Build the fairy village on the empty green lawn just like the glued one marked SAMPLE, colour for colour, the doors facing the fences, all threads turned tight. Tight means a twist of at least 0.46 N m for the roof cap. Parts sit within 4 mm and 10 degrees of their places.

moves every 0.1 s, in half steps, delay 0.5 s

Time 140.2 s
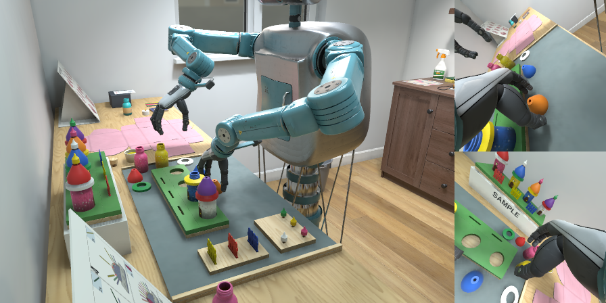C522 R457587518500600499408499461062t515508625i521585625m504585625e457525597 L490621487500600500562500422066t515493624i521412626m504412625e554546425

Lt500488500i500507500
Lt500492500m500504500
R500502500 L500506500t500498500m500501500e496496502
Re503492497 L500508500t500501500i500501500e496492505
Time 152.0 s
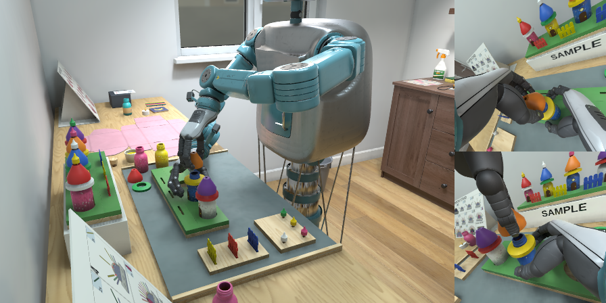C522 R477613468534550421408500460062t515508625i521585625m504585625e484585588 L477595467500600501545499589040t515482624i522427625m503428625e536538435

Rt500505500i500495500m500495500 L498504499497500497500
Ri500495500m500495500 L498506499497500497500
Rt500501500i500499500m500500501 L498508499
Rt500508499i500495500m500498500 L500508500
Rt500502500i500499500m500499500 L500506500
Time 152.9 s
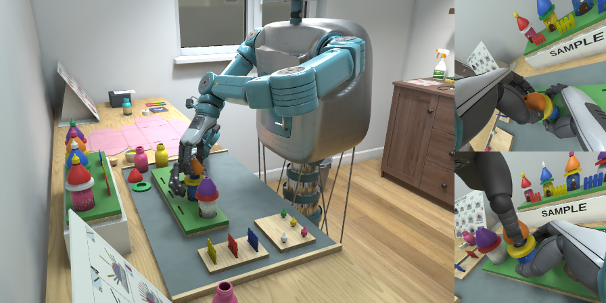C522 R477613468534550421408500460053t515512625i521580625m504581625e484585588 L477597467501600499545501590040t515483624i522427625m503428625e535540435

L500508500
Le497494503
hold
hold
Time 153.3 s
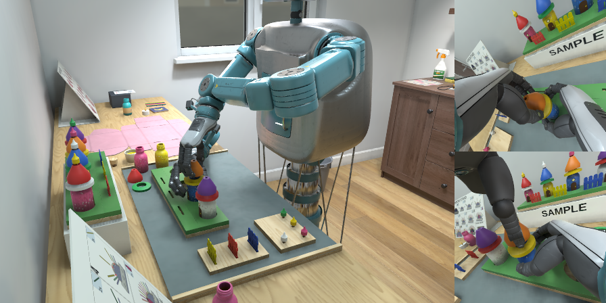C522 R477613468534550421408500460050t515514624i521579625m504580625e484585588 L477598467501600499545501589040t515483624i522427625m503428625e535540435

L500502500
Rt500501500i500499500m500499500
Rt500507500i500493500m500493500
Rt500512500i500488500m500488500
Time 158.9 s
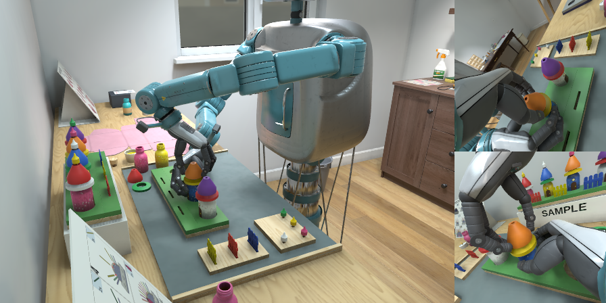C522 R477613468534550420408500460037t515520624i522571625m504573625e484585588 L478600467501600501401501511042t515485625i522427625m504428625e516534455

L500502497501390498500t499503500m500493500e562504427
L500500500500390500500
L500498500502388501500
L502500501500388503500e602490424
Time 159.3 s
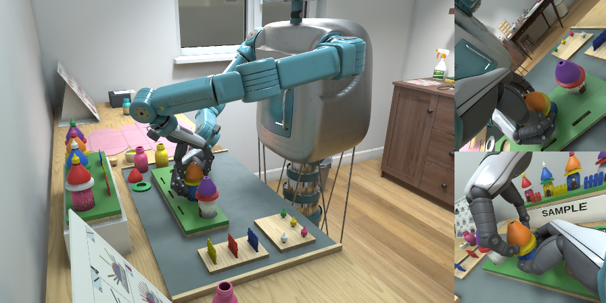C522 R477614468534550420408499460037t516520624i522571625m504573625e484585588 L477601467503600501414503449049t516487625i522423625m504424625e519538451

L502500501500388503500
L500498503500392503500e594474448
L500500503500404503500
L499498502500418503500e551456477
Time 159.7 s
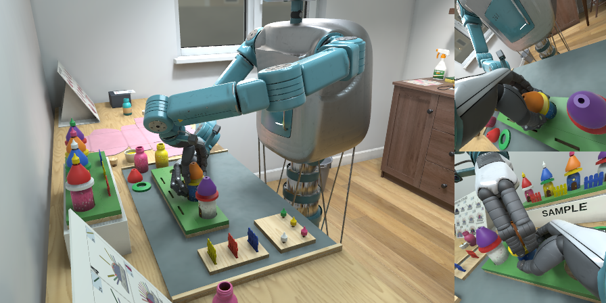C522 R477614468534550420408499460037t516520624i521571625m505573625e484585588 L478601467503600502477503403058t515490625i521417625m504417625e534538436

Rt500532490m500491498 L499500502500426503500
L499498502500434503500
L502500504502442501500
L500500503502446501500e511492496
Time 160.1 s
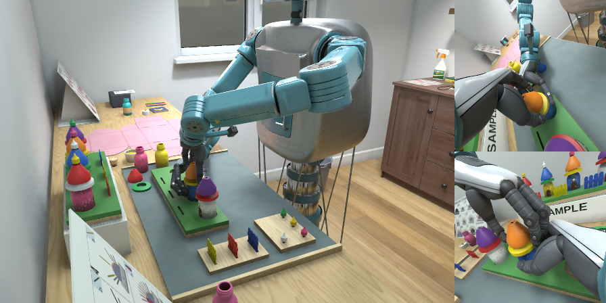C522 R477614467534550420408499460037t516520624i521571625m505573624e484585588 L478601467500600502550502414058t515490625i521417625m504417625e552534425

R499512502 L499500502500446500500
L497502500500436500500
L496500499499424502500
L494500500499414502500
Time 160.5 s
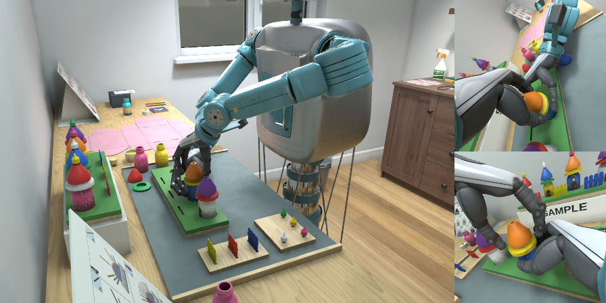C522 R477613467534550420408499460037t516520624i521571625m505573625e484585588 L478601468498600501585502447058t515490625i521417625m504417625e556524424

L493498499499402502500e449528520
L493500499499392502500
L496500499497388503500e410524547
L496502499497394500500
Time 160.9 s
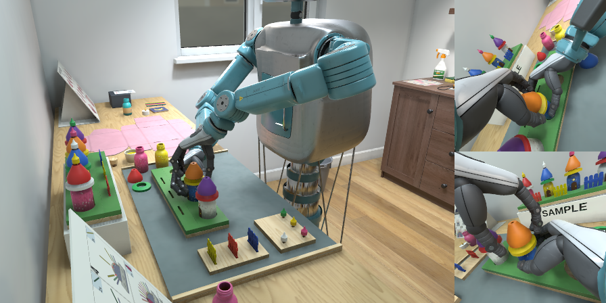C522 R477614468534550420408499460037t516520624i521571625m505573625e484585588 L478602468498600499599502489058t515490625i521417625m504417625e557529423

L497500500497412500500e426516550
L500502500498436499500
Rt499532490 L500502500498466499500
hold
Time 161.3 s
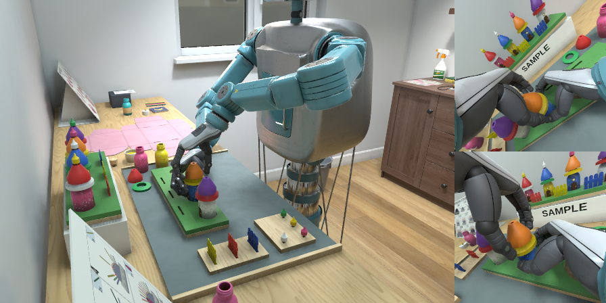C522 R477614468534550420408499460037t516520624i521571625m505573625e484585588 L477601468498600498586503550058t515490625i521417625m504417625e548534427

L498500499
hold
hold
hold
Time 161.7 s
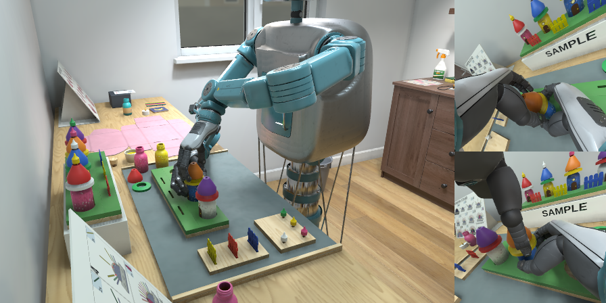C522 R477614468534550420408499460037t516520624i521571625m505573625e484585588 L477601468499600496545505589058t515490625i521417625m504417625e533538437

L498502499
hold
L498502499
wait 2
Lt500495500i500504500m500503501
Lt500489500i500510500m500509501
L498500499t500487500i500512500m500512500
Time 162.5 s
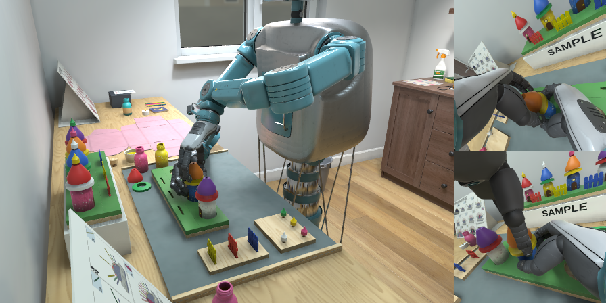C522 R477613468534550420408499460037t515520624i521571625m505573625e484585588 L477601468499600495545505589058t515490625i521417625m504417625e533538437

Lt500489500i500510500m500511500
Lt500497499i500502499m500500499
L498502499t501484496i499509498m500503498
Lt502472492i499517496m500507497
Lt503470491i499519495m500509497
L498500499500506500500t503468490i499522494m501513497
L498500499500528500500
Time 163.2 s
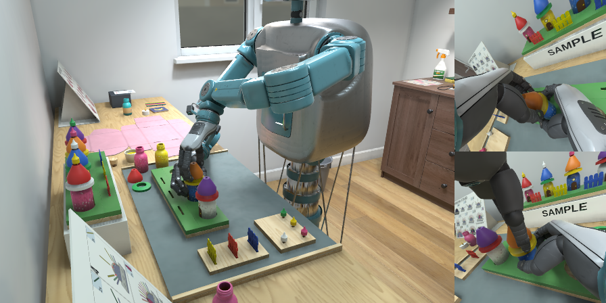C522 R477613468534550420408499460037t515520624i521571625m505573625e484585588 L476601468499600495545505589042t515482625i521425626m504425626e533538437

L501500498500554500500i499522494
L501500498500580500500e563476454
L501500498500598500500
L501500498503606500500
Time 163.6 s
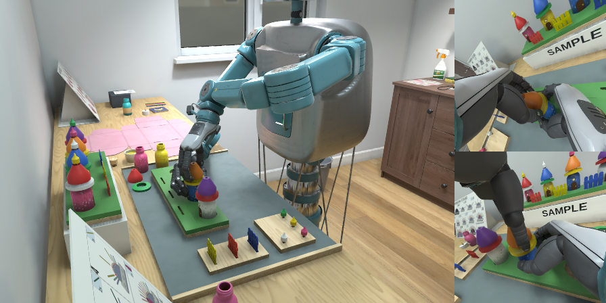C522 R477613468534549420408499460037t515520624i521571625m505573625e484585588 L476601468499600495546505589040t515480624i521426625m504425625e533538437

L501502498503606500500e582476462
L503502500503604500500
L503502500503598500500e533454489
L501502498502580501500
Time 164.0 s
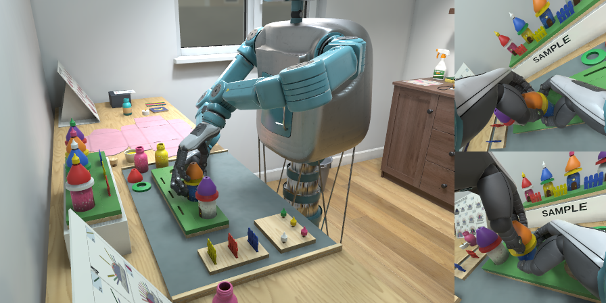C522 R477613468534549420408499460037t515520624i521571625m505573625e484585588 L477601468498600496584504554039t516480624i521426625m504426625e544535429

L500502497502560501500
L498502499500550500500
L497500497500548500500e493500502
L497502497500550500500t500468490
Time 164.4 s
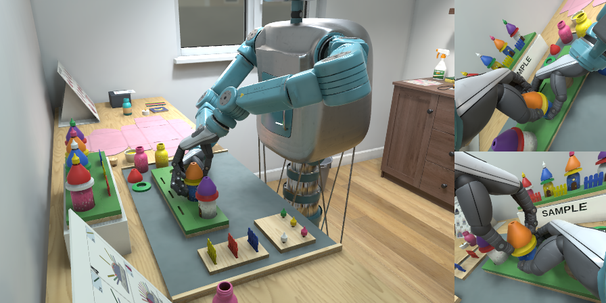C522 R477613468534550420408499460037t515520624i521571625m505573625e484585588 L477602468497600499599503484039t516480624i521426625m504425625e557528423

L498502496501556498500
L500502497501562498500
L498502499501568498500
L498502499500582500500
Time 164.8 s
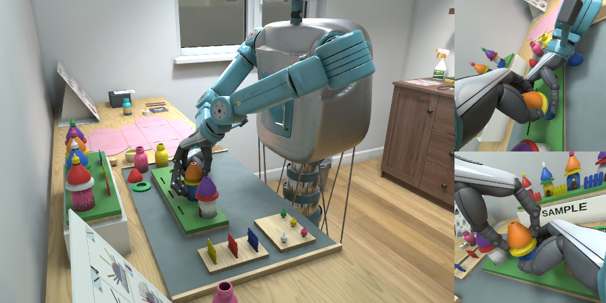C522 R477613468534549420408499460037t515520624i521571625m505573625e484585588 L478602468497600501585503447039t517480624i521426625m504426625e556523424

L498502499503594500500e433530532
L498502499503586500500
L498502499501570498500
L498502499498560499500
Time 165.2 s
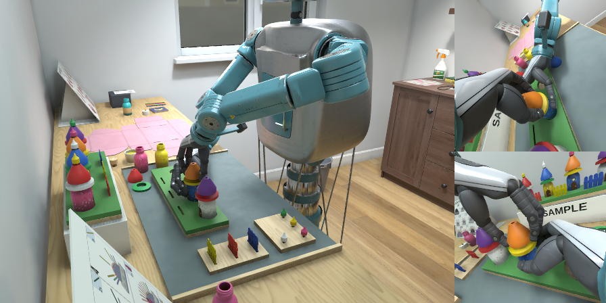C522 R477613468534550420408499460037t515520624i521571625m505573625e484585588 L478602467498600503555503417039t517480624i521426625m504426625e553531424

L498502499498556499500
Rt498532490i500481494 L497502500500554497500t498468490m501511497e451502539
L498502499500554497500
L497502500500554500500
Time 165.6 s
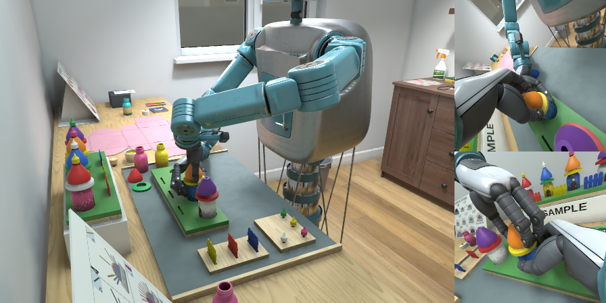C522 R477613468534550420408499460037t515520624i521571625m505573625e484585588 L478602467500600505501505400039t517480624i521426625m504426625e541536431

L497502500500554500500
L498502499498554499500
L498502499500556497500
L498502499500556497500e463496547
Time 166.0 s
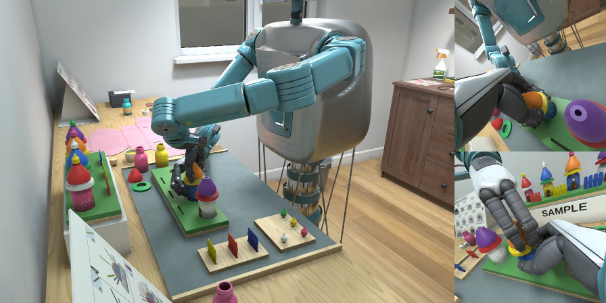C522 R477613468534550420408499460037t515520624i522571625m505573625e484585588 L478602467502600504463505407039t516480624i521426625m504425625e531537438

L500502500498552499500
L499502502498540499500t494469490
L499502502498528499500
L499502502498522499500
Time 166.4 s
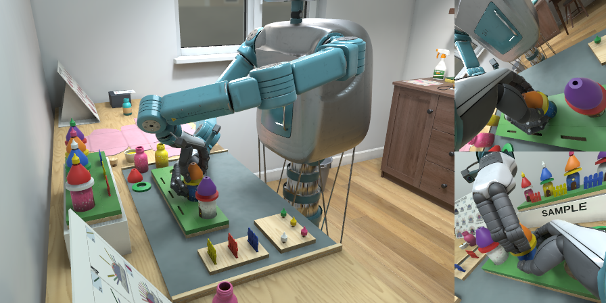C522 R477614468534550420408500461037t515520624i522571625m505573625e484585588 L477602467503600504432505427039t518480624i521426625m503426625e523538446

L499502502498522499500t491470490
R498500499500500500500 L498502499500494500500
hold
Lt490470490
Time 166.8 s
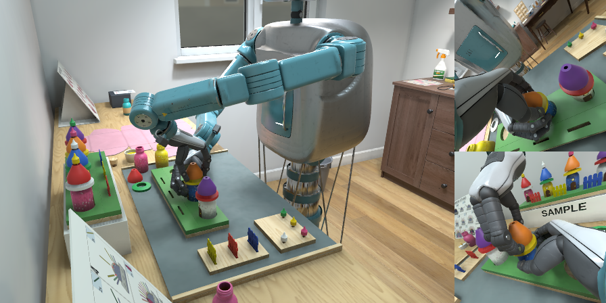C522 R477613468534550420408500461037t516520624i522571624m505573625e484585588 L477602467504600503414505448038t520479624i520426625m504426625e519538452

hold
L499502502m502513496
L500502500500508500500
L500502500500516500500
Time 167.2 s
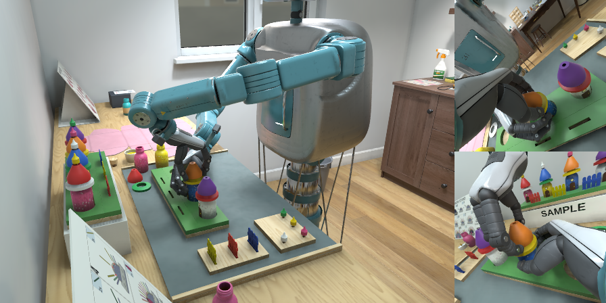C522 R477613468533550420408500462037t515520624i521571624m505573625e485586588 L477602466503600503415505448038t518479624i520427625m504425625e519538452

R500504500 L499502502498522499500
L499502502498524499500
L499502502498520499500
hold
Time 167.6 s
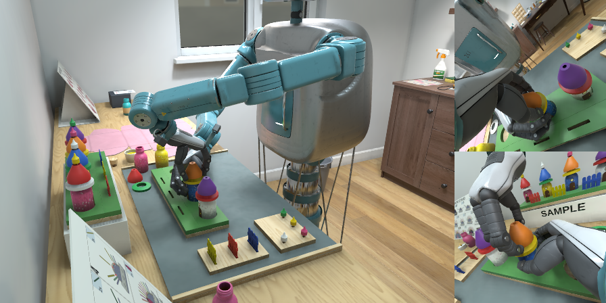C522 R477613468533550420408500462037t515520624i521571624m505573625e485585588 L477602466503600503414505449038t517479624i520427625m504425626e519538452

Lt491471490
hold
hold
L500502500501512498500
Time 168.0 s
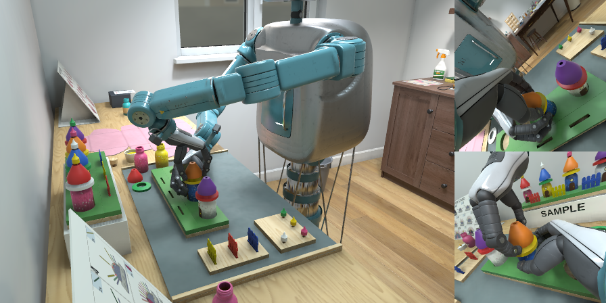C522 R477613468533549420407500462037t516519624i521571624m505573625e485586588 L477601466504600503409505460038t517479624i520427625m504425626e517538454

L499502502501520498500
hold
Lt490471490i501521495
hold
hold
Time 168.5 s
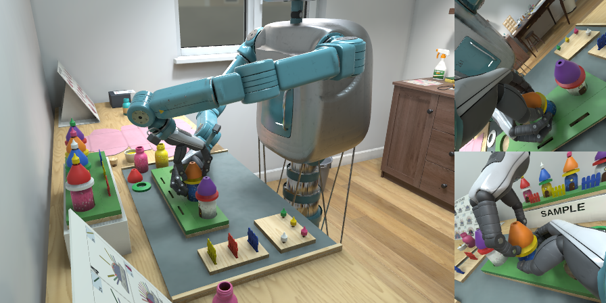C522 R477613468533549420407500462037t516519624i521571624m505572625e485586588 L477601466504600503408505462038t517479624i520427625m504425626e517538455

hold
L500502500498512499500
L500502500498516499500
hold
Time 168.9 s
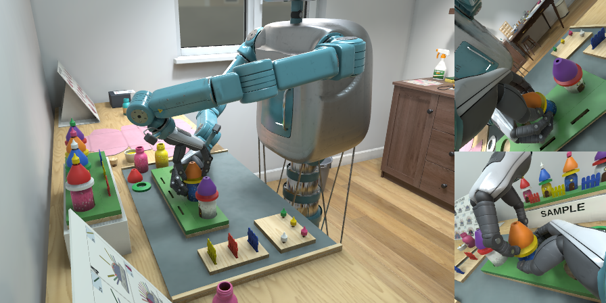C522 R476613468533549419407500462037t516519624i521571624m505572625e485586588 L477601466504600503406505467037t517479624i522427625m504425626e516538456

R501504498t496534490i499483496 L500502503500508500500t490471490i498517495
Lt491474491i498513496
Lt491474492
hold
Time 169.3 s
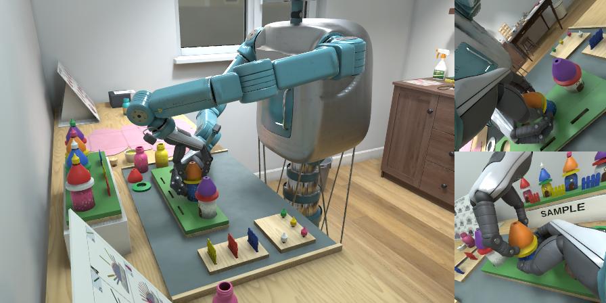C522 R476613468533549419407500462037t516519624i521570624m505572624e485586588 L477601466505600502404505471037t516478624i523429625m504424626e516538456

L500502503498506499500t492473491i498514496
L500502503500512500500t492472491
L500502503501514498500t493471490i498514496
Lt496472491
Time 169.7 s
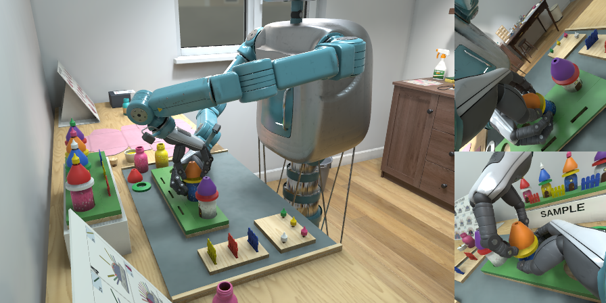C522 R476613468533549419407500462037t516519625i521570624m504572624e485586588 L477601466504600502404505473036t515478624i523430625m504424626e516538456

Lt497472491i499512497m500515495
hold
Lt498472491
Lt498479494i500509498m500511497
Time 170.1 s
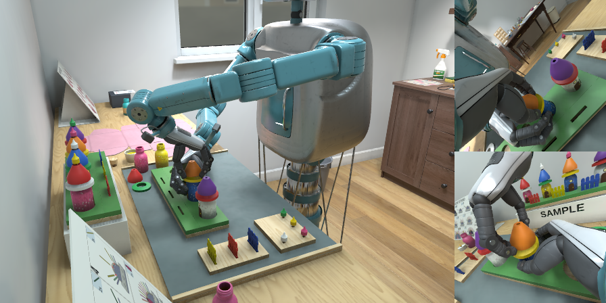C522 R476613468533549419408500462037t515519625i521570624m504572624e485586588 L477601466504600502403505477034t512478624i522433624m505424626e516537457

L499504504500494500500t499493498i500503499m500504499e499496502
L499502504498486499500t500501500i500499500m500499500
L500502503498484499500t499501500m500499500
L500502503501488498500t499502500i499499500m500499500
Lt499502500i499498500m500498500
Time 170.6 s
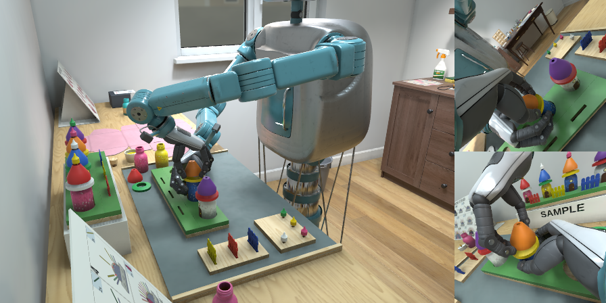C522 R476613468533549419408500462037t515519625i521570624m504572624e485586588 L477601466504600502403505478034t512478624i522433624m505424625e516537457

Lt499506500i499494500m500495500
L499498502498498499500t501513500i499486500m500489499
L500492500i499483500
L501478498t502507501i499485500m499496500
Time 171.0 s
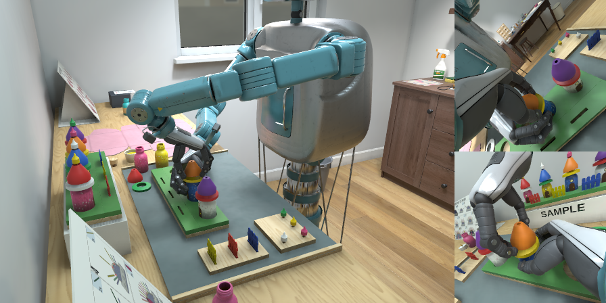C522 R476613468534549420408500461037t513520624i521570625m504573625e484585588 L477601466504600503405505469039t513480624i522430625m505422626e516537456

Rt501533489 L501466498i500496500m499501500
L498456499t501500500i500503500
L498454499
L500470500
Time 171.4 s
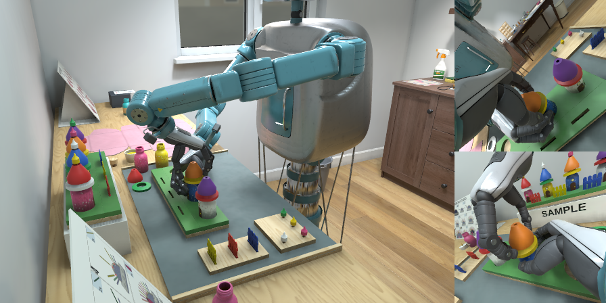C522 R477613467534549420408500461037t512520624i521570625m505573625e485585588 L477601467504600503406505467062t513491624i521416625m505412625e516537456

hold
hold
hold
R496502502t501517497i500491498m500495499 L495480496500490500500t501498500i500502500
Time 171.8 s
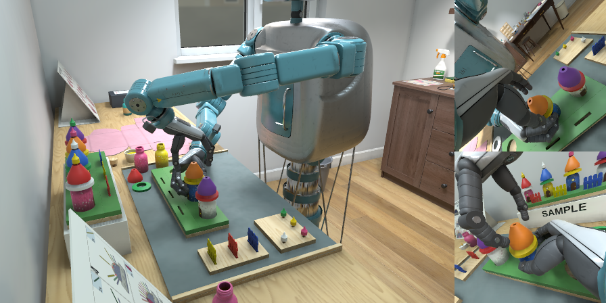C522 R477613467534549420408500461037t513520624i521571625m505573625e485585588 L477592467505600502406505467065t515493624i521413625m504413625e517533454

R496498502t500500501i500499500m500499500 L491462489500476500500t501493500i500505500m500502500
R496496502t500499500i500501500m500501500 L484474479499454502500t500498500i500502500m500501500e503490490
R499496502t500500499i500502500m500502500 L478500471499436502500m500502500e506502490
R500496500t500500499i500503500m500503500 L473514467499428502500e510512488
Rt500499500i500503500m500503500 L473518467499426502500e514514483
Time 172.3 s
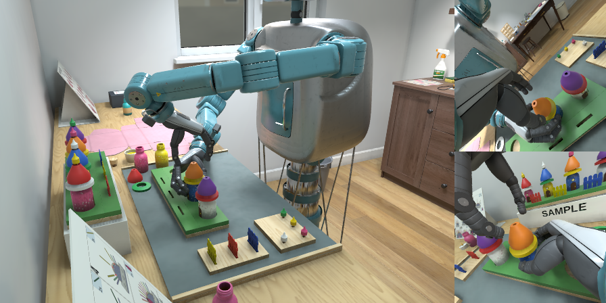C522 R477613467534549420408500461037t513520624i521571625m505573625e484585588 L477590467505600502406505467064t515493624i521414625m504413625e517532454

R499498502t501492500i500508500m500508500 L475518468499424502500
R498496509t502490500i500510500m500510500 L475518468497422503500
R489484528t502493500i500509500m500507500 L475516468497424500500
R481468547 L472518468497424500500
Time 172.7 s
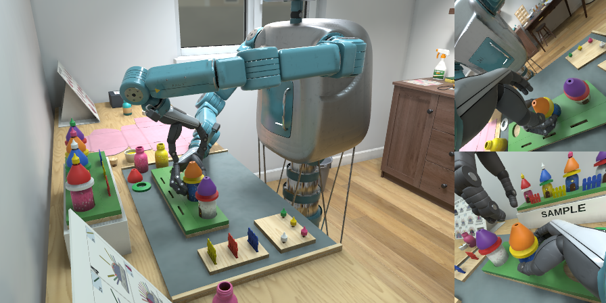C522 R476612468534550420408500461042t513517624i521573625m504575625e484585588 L473587462503600503424504436059t515490624i521416625m504415625e518531452

R476446556 L472518468497424500500e541502458
R476432556503502500500e455460553 L473524470499426502500e543500458
R476444553513510503500e461460540 L478544473499436502500
R474470552523518507500e471468525 L483564480499450502500
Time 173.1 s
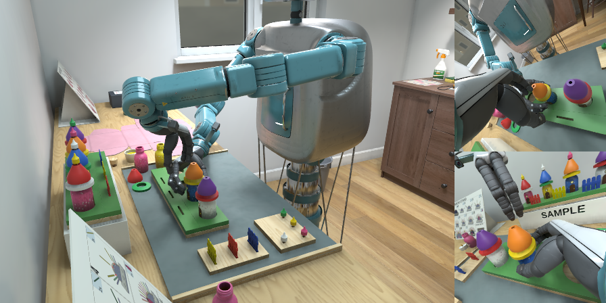C522 R476611469534550420408500461058t514509624i521582625m504584625e483584591 L467590455500600502469502405059t515490624i521416625m504415625e524534445

R476490550529522509500e481476513 L489566488499472502500
R474496549531522510500e484478507 L497554495499488502500
R474496549530522507500e484478500 L500530500
R474496549532524506500e485478496
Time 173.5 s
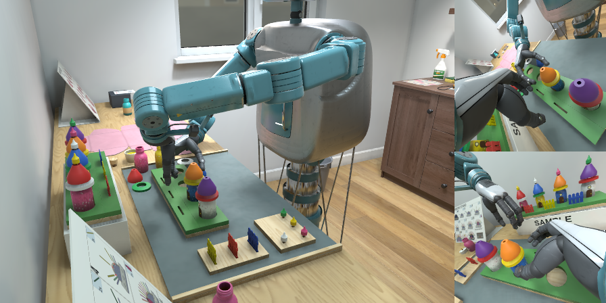C522 R471600480532551420407500463062t515508624i521585625m504585625e475578602 L462595449500600501522501402059t515490624i521416625m504415625e531535438

R473496548530524505500e485478490
R474496546531524503500e485478487
R473498548533524502500e487478484
R474496546533522502500e489476482
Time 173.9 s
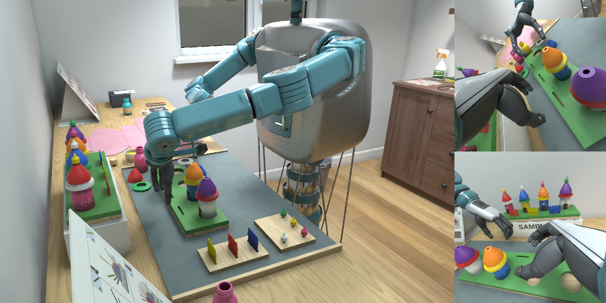C522 R465598491517568428403500477062t515508624i521585625m504585625e471573604 L460607447500600500540500408059t515490624i521416625m504415625e532541438

R474498546533522499500
R471498546531524497500
R471496546531524497500
R473498548532524496500
